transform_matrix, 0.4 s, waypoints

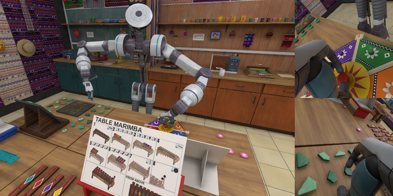R 421 -350 915, 1 0 -100, 74 67 0, 31, tips 24 22 136, 24 94 137, 9 54 93. L 485 410 836, 1 1 -100, 32 95 1, 13, tips 26 -34 132, 26 -80 135, 8 -56 79. Base. Camera 1439 609 1536, -85 -32 -43, -35 94 1
right matrix: -0.673 0.740 0.007 0.421 0.740 0.673 -0.004 -0.350 -0.008 0.003 -1.000 0.915; gripper: 0.031; thumb: 0.024 0.022 0.136; index: 0.024 0.094 0.137; middle: 0.009 0.054 0.093
left matrix: -0.948 0.317 0.006 0.485 0.317 0.948 0.005 0.410 -0.004 0.007 -1.000 0.836; gripper: 0.013; thumb: 0.026 -0.034 0.132; index: 0.026 -0.080 0.135; middle: 0.008 -0.056 0.079
base: 0.000 0.000 0.000

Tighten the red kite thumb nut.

right matrix: -0.673 0.740 0.007 0.422 0.740 0.673 -0.004 -0.350 -0.008 0.003 -1.000 0.915; index: 0.024 0.093 0.137; middle: 0.009 0.055 0.093
left matrix: -0.923 0.384 -0.006 0.485 0.384 0.923 0.007 0.410 0.008 0.004 -1.000 0.828; gripper: 0.000; thumb: 0.025 -0.050 0.127; index: 0.029 -0.063 0.127; middle: 0.008 -0.055 0.079
